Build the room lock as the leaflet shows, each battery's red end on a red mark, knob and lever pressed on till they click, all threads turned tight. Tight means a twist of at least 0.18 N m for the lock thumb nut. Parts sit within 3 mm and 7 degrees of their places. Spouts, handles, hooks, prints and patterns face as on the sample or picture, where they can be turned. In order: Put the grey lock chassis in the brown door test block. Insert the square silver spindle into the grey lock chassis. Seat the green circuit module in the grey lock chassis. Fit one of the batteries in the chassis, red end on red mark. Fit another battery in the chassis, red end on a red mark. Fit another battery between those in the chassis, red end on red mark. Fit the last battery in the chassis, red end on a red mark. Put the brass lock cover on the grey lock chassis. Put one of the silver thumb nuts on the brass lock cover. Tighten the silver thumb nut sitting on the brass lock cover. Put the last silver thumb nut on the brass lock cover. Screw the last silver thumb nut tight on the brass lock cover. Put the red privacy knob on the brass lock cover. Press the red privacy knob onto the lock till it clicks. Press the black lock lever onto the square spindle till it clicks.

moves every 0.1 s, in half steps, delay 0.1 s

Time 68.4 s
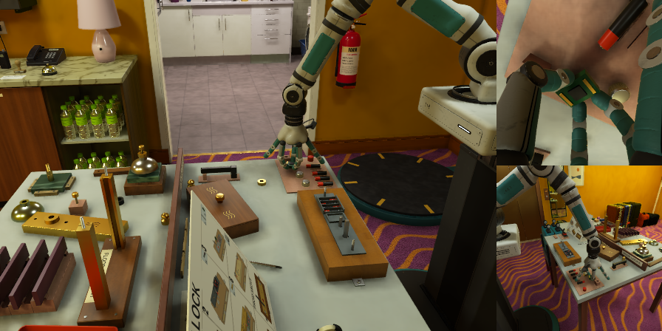C528 R536659555500600500474500403030t500477646i601467640m513519646r486519647l402468641e590510539

R502478499
hold
hold
hold
hold
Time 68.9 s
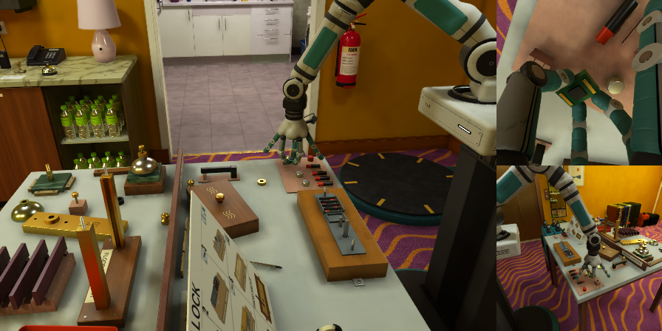C528 R536655555500600500474500403030t500477646i595469643m513519646r486519647l400467640e591509539

R505488487m497493497l501500501
R509478467500496500500
R517470441501492502500
R522468419500490500500
R526470408500490500500
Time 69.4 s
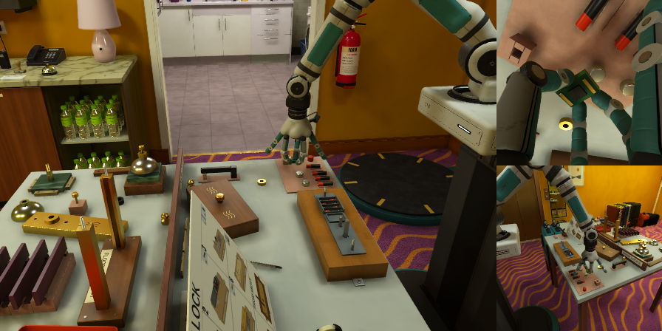C528 R538651546500600500478500402030t500477646i595469643m513519646r486519647l402468641e593505534

R524472405500488500500
R526474404500488500500
R526476404499488498500
R526478404497488499500
R526480404498488501500
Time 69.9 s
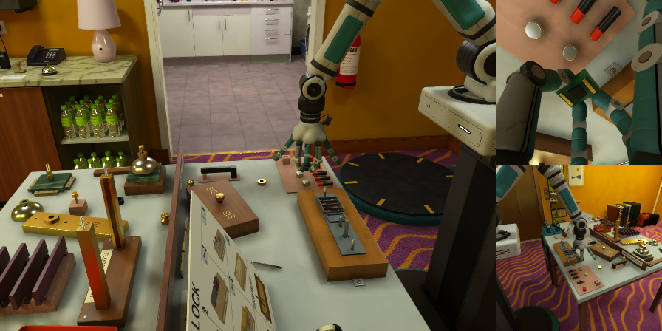C528 R545644519500600501489501401030t500477646i595469643m513519646r487519647l402468642e600497520

R526482404500488500500
R526482404499488498500
R526486404497488499500r503492496l498500499
R526488404498488501500
R526494404498488501500
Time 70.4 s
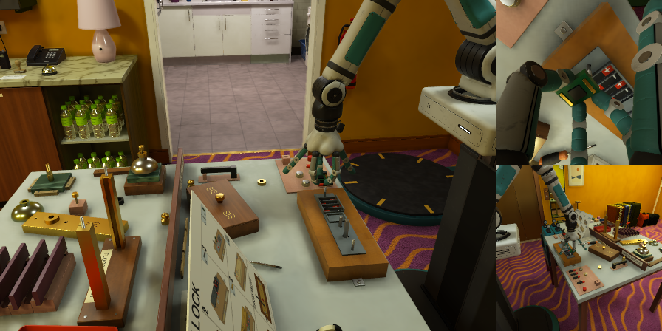C528 R551640493500600500500500400030t500477646i595469643m513519646r486519646l402468641e605493507

R526500404497488499500
R526510408499488498500
R522518419500490500500
R516526444498492501500
R509528472
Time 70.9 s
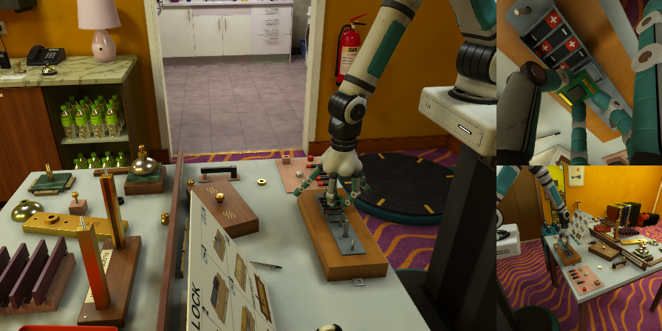C528 R557644467500600501511501401030t500477647i595469643m513519646r486518646l401468640e607495492

R503518492
hold
hold
hold
hold
hold
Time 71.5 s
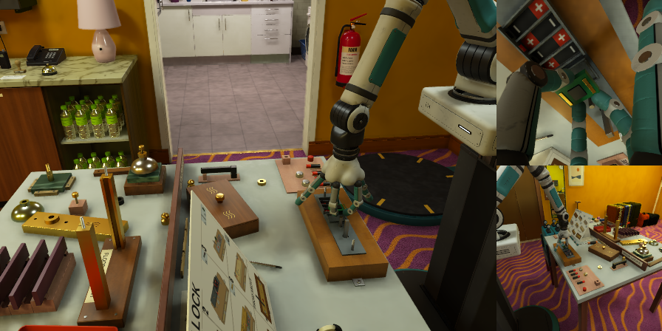C528 R558646466500600500511500401030t500477647i595469643m513519646r486518646l401468640e606497491

hold
R502498504
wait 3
R501506502
R501514502m498493498r503493497
R501516502
R503514501
